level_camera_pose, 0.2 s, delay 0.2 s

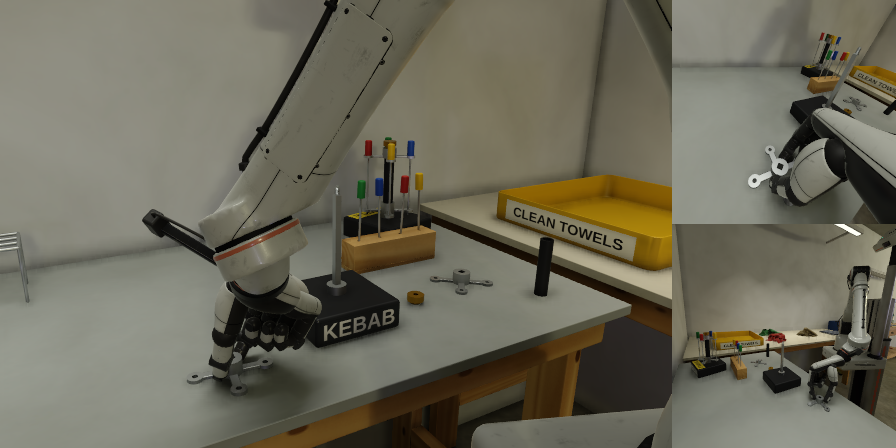R -136 394 664, -35 93 13, 36 0 93, 14, tips 22 39 177, 22 88 178, 9 62 102, -14 57 91, -30 56 82. Camera 417, 0 30 96, 100 -1 0
R466598416465593513536500593014t500500500i500500500m500500500r500500500l500500500

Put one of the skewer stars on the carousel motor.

R466594416465593513536500593000t501511498i501490497m500500493r500501494l501502495
